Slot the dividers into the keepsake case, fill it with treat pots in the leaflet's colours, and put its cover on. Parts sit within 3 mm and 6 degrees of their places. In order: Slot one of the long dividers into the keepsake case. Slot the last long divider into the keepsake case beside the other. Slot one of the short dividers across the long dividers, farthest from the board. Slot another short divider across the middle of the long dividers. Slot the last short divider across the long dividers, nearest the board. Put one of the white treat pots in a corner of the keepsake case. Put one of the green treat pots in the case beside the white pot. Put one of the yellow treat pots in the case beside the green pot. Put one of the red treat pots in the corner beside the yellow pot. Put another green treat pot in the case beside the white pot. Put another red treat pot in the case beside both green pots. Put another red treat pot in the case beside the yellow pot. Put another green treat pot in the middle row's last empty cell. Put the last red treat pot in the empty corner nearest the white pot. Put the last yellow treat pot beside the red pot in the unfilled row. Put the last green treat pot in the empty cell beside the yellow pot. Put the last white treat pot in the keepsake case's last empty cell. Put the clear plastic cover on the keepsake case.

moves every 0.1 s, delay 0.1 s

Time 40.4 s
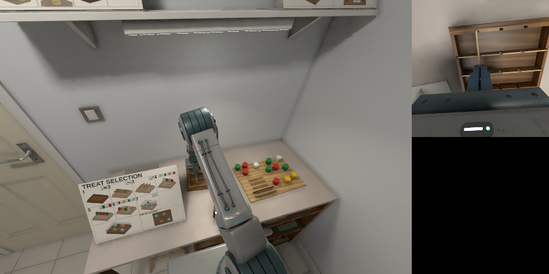C540 R485704404499600506599500514001e494574350 E486540

R500505499
R501503499
R501502499499500500500e497502500
R501502499498500500500
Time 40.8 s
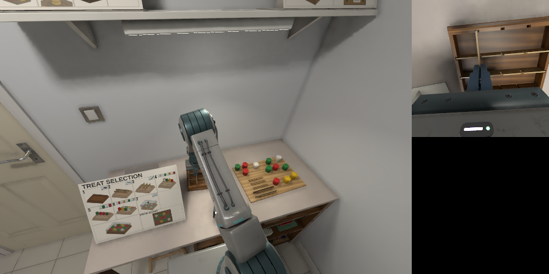C540 R485706404499600506599500514001e493575351 E486540

R500503499497500500500
R500505499497500500500
R500506500497500500500
R500508500
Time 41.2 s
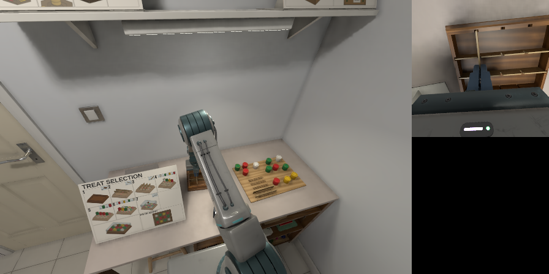C540 R485707404499600503599501514001e493577352 E486540

R500509500498500499500
R500509500
R500508500
R500506500
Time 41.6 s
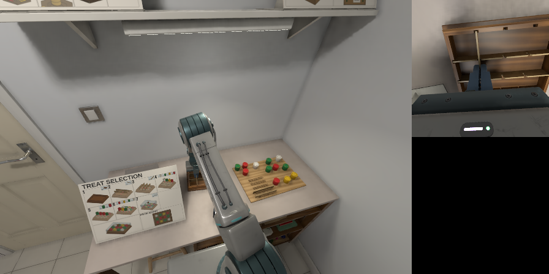C540 R485711404500600500599500514002e492580353 E486540

R500504501
hold
hold
R500501500500500500514
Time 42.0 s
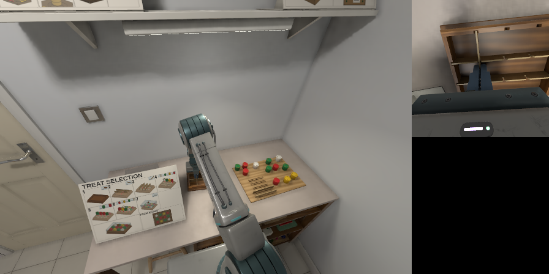C540 R485712404500600500599500514001e492582354 E486540

hold
hold
hold
R500498500
R500492500
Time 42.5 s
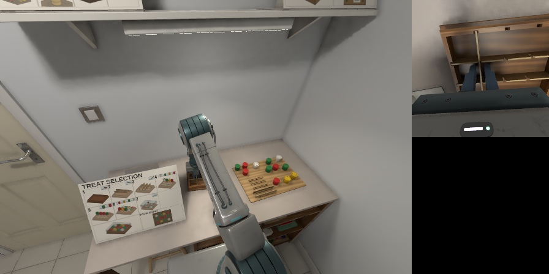C540 R485713404500600500599500514015e492582354 E486540

R501484500
R509477498500501500500
R519476496500503500500
R532482494500509500500
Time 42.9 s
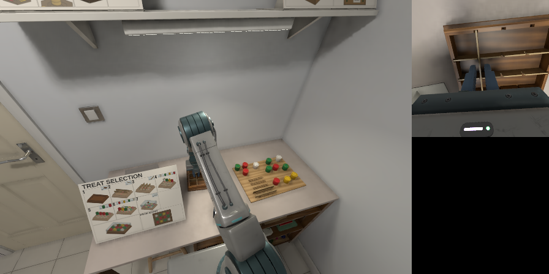C540 R486707404500600500599500514015e493578352 E486540

R541489492500516500500
R547495490500520500500
R548497490500521500500
R547499490500521500500
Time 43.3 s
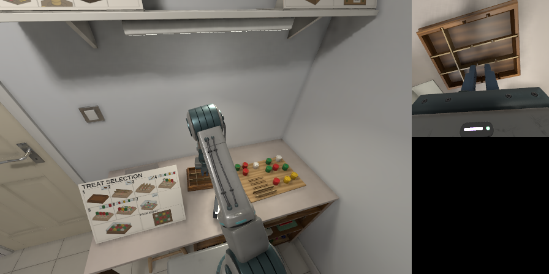C540 R501702401500600501600500495015e501571351 E486540

R547500490499521500500
R547500490499520500500
R548499490500520500500
R547498490500520500500
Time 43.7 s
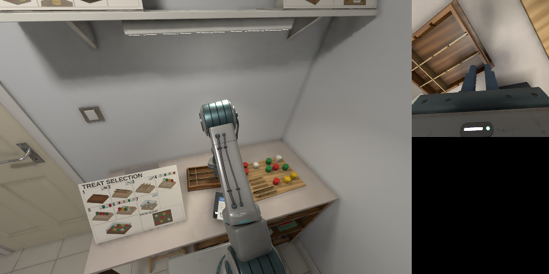C540 R522702396500600500593500463015e513567352 E486540

R547499489500521500500
R547499490500521500500
R547499490500521500500
R547499490500520499500
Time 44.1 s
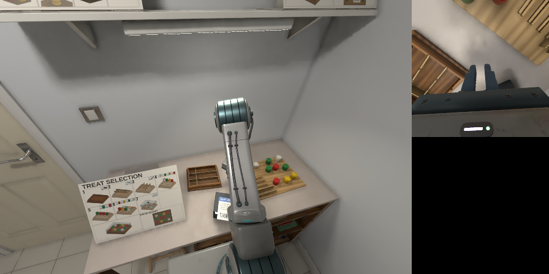C540 R539701393499600500581501441015e521566353 E486540

R547499490500520499500
R547499490500520500500
R547499490500521500500
R547499490500521500500e520505502
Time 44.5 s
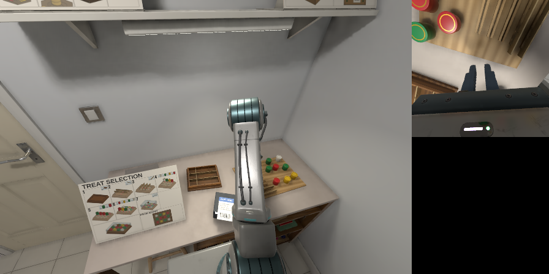C540 R557701389500600500561500421015e531566353 E486540

R546500490500520500500
R544501490500518500500
R541503490500515500500
R529506494500509500500
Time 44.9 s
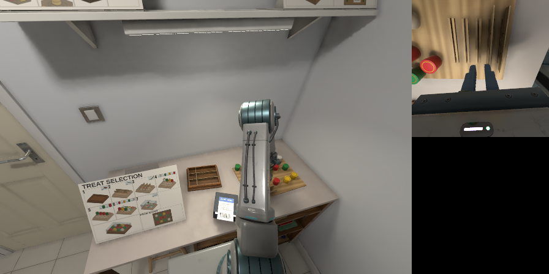C540 R576701385500600500537500407015e540568353 E486540

R517508496
R507506498
hold
hold
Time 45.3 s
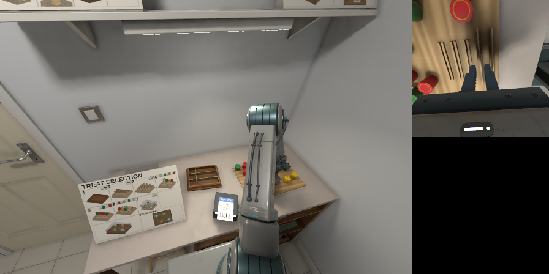C540 R585703383500600500529500404015e546571354 E486540

hold
hold
R500506500
R499512500500500501500
R499518500
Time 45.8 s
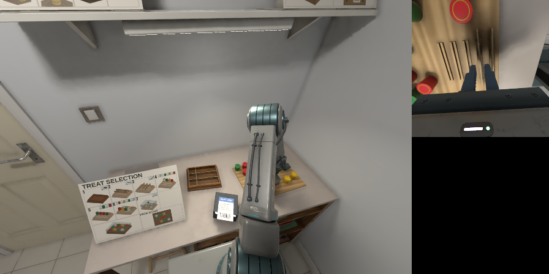C540 R585705383500600500529500404015e546572355 E486540

R500519500
R500517499
R500513500
R501507500
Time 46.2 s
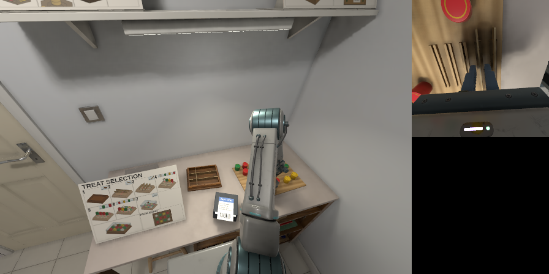C540 R584712383499600500529500404015e549577357 E486540

hold
hold
hold
R499500500500500500485
hold
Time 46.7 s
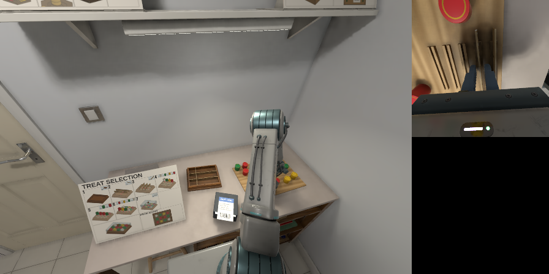C540 R585713383499600500529500404015e550578357 E486540

hold
hold
R500495500
R500488500
R500478500
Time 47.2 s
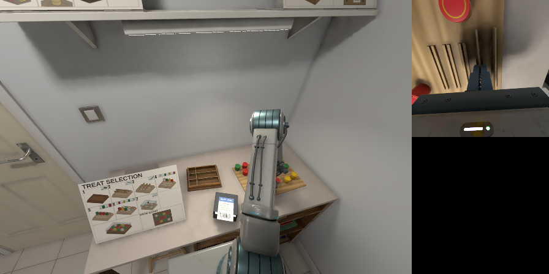C540 R584712383499600500529500404002e550578357 E486540

R499471500
R489471503500497500500
R475477507500492500500
R460486511500485499500
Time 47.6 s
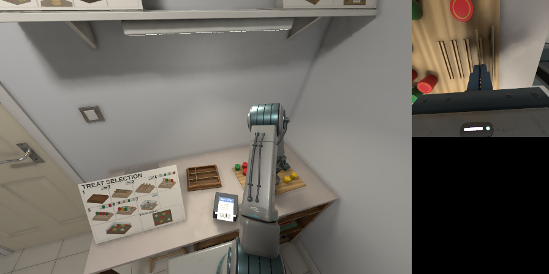C540 R583702383499600500530501405001e545570354 E486540

R449493513500478499500
R443497515501473499500
R442499515501471500500
R442500515501471500500
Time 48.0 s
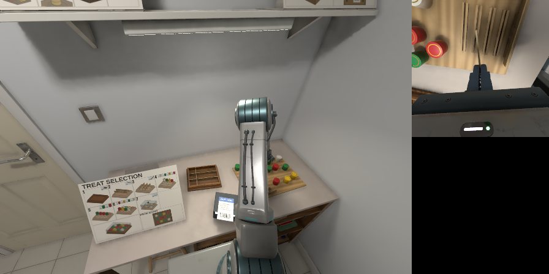C540 R565698388500600501555501417001e534565352 E486540

R442501515501472499500
R442501515501472499500
R441500516501471499500
R442500515501471500500
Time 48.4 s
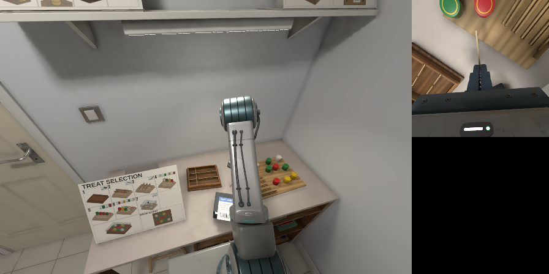C540 R541698394500600502583501445001e522565351 E486540

R442500515501471500500
R442500515502472499500
R442500515502472499500
R445502514501474500500
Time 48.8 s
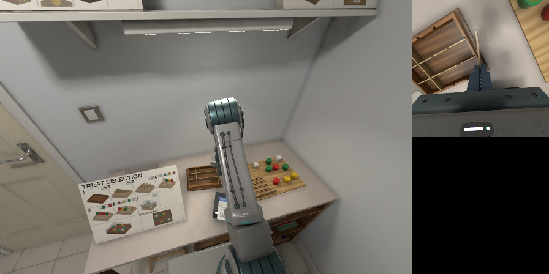C540 R518699400500600504598501482001e511566351 E486540

R453504512501479500500
R465507509501486500500
R477508506
R489508503500498500500
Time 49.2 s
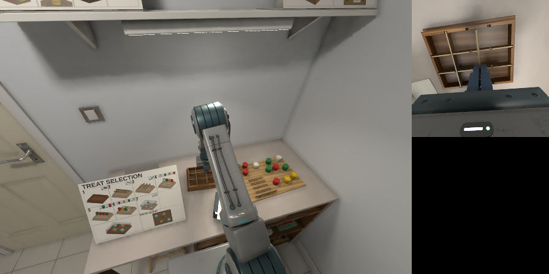C540 R498700405499600506599500513001e501571351 E486540

hold
hold
hold
R500504499
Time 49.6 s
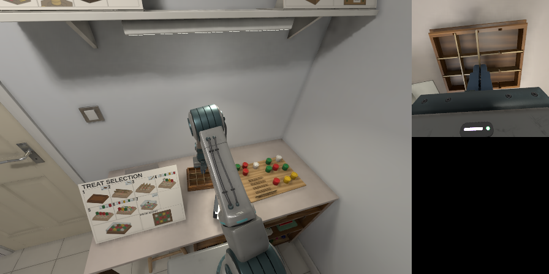C540 R496702406499600506599500514001e501572352 E486540

R500507499499500500500
R500509499
R500507500
R500506500
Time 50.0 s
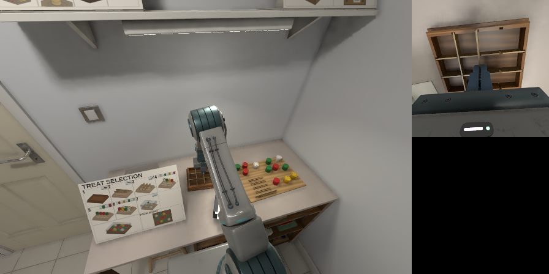C540 R496704406499600505599500514001e501573353 E486540

R500504499
R500503499
R500502498
R500502499499499500500
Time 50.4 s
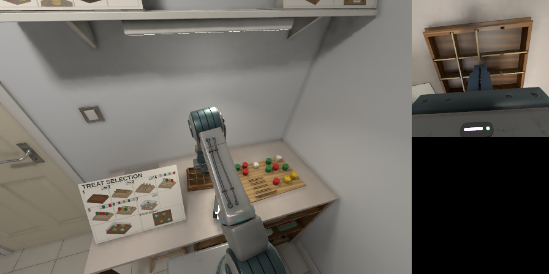C540 R496706405499600505599500514001e500575353 E486540

R500503499498499500500
R500505500497500500500
R500506500497500500500
R500508500497500500500
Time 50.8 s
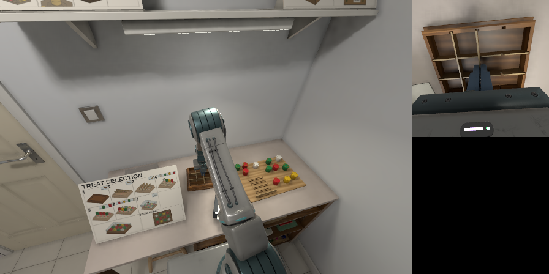C540 R496708405499600502599500515001e500577355 E486540

R500509500e495510504
R500509500499500500500e495509503
R500507500e497506502
R500506500e499505502
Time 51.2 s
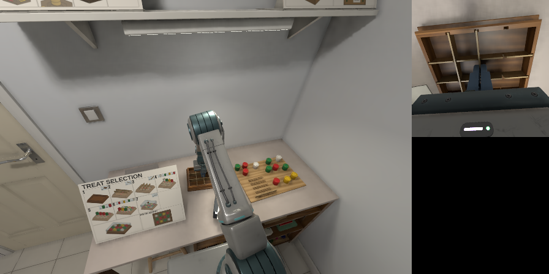C540 R496711405499600500599501515001e499580356 E486540

R500504500e499504502
R500503500e500502501
Re500502501
hold
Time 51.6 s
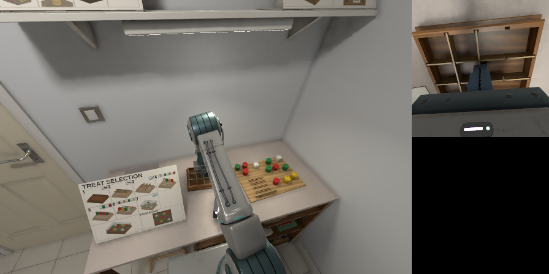C540 R496712406499600499599501515001e499581356 E486540

hold
R500503500500500499514
hold
R500502500500500500500
hold
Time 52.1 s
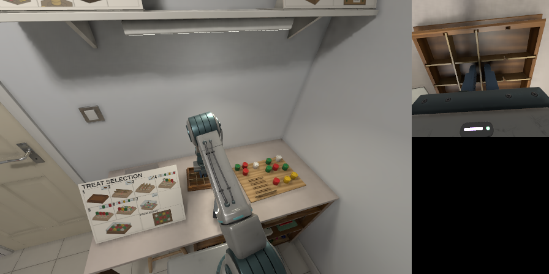C540 R496713405500600499599500515015e498581356 E486540

R500495500
R499488501
R503481499
R511476496
